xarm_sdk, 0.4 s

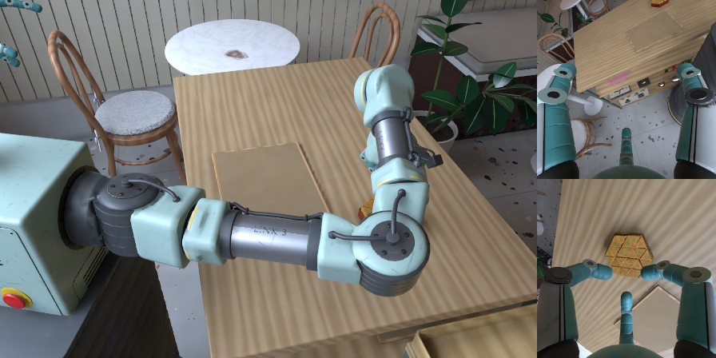R 324 -629 146, 18 -25 -95, -38 87 -30, 43, tips 0 -30 133, 25 15 133, -25 15 132. L 455 210 325, 24 -78 -58, -92 -38 12, 142, tips 0 82 147, 71 -41 147, -71 -41 147. Base. Camera -375 -493 738, 74 13 -66, 17 -99 0
right.set_servo_cartesian([324.3, -628.7, 145.9, -162.2, 3.4, -155.5])
right.set_gripper_position(255)
right.move_thumb(0.0, -29.6, 132.5)
right.move_index(25.5, 15.0, 132.8)
right.move_middle(-25.0, 14.5, 132.5)
left.set_servo_cartesian([455.5, 210.3, 324.7, 168.2, -53.6, -58.0])
left.set_gripper_position(850)
left.move_thumb(0.0, 82.0, 146.6)
left.move_index(71.1, -41.1, 146.5)
left.move_middle(-71.1, -41.0, 146.5)
base.move(0.0, 0.0, 0.0)

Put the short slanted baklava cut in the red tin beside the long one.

right.set_servo_cartesian([313.7, -613.4, 161.2, -158.5, 3.8, -155.3])
right.set_gripper_position(253)
right.move_thumb(0.0, -29.5, 132.5)
right.move_index(25.7, 15.0, 133.0)
right.move_middle(-24.6, 14.7, 132.5)
left.set_servo_cartesian([455.7, 210.4, 324.6, 168.2, -53.6, -58.0])
